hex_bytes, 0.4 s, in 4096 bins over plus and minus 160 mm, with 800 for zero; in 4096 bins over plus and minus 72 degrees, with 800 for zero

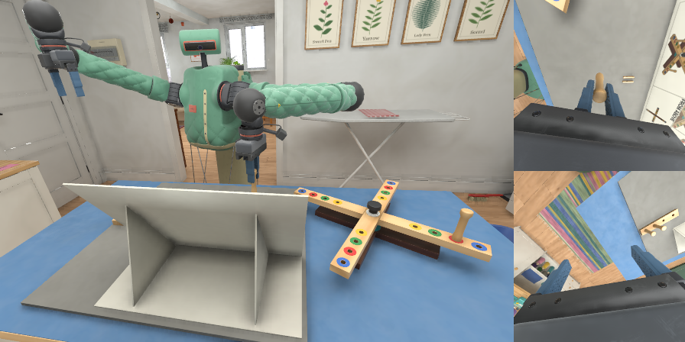R -618 53 805, 0 100 0, 87 0 -49, 110. L -24 303 630, -1 100 0, -41 0 -91, 20. Base. Camera 449, -2 41 91, 100 4 0

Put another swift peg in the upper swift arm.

8078007FC800800800000C115957CC800800800FFF800800800
